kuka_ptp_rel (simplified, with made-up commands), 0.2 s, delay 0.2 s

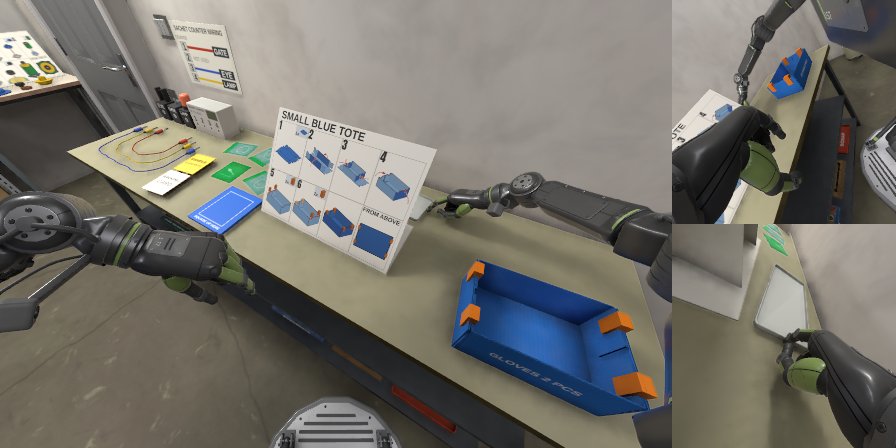R joints 84 51 -106 58 138 -40 -56, 616 -344 6, 5 12 -99, 78 62 12, 0, tips 33 78 94, 29 110 121, 5 41 64, -10 37 59, -22 38 54. L joints 108 85 -103 135 -50 52 133, 287 171 168, 1 -25 -97, -8 96 -25, 34, tips 15 -13 124, 15 -81 125, 7 -44 74, -10 -40 66, -21 -39 60. Torso joints 371. Base. Head 0 46. Camera 103 0 521, 70 0 -72, 0 -100 0

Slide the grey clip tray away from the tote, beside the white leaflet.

R: PTP_REL {A1 -0.55, A2 -2.61, A3 0.73, A4 -2.58, A5 -0.03, A6 0.05, A7 0.18}
R: SET_index({index_x -0.1, index_y -1.3, index_z 1.1})
L: PTP_REL {A1 -0.03, A2 -0.04, A3 -0.02, A4 -0.09, A5 0.04, A6 0.01, A7 -0.08}
